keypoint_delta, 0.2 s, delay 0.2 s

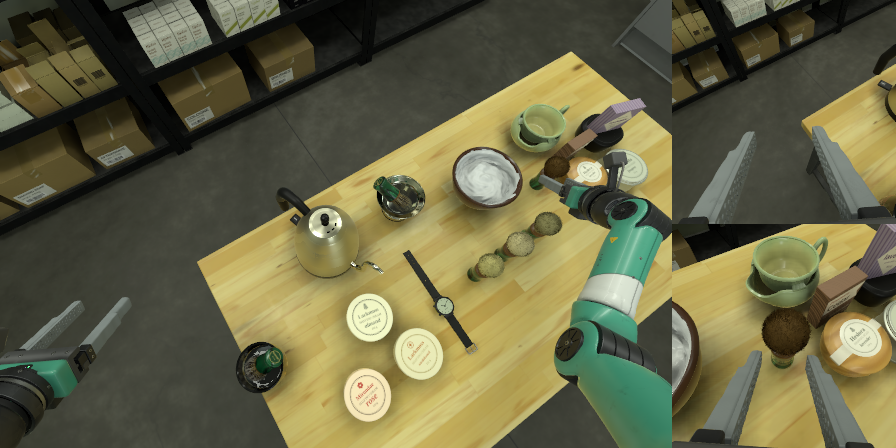R 497 657 358, 9 72 69, 99 1 -13, 46. L -348 497 60, -6 71 70, 100 0 8, 58. Base. Head -26 69. Camera 736, 0 93 36, 100 0 0

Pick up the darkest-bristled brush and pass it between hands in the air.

R503535533501499500501498501 L500500500 B500500500 E501500
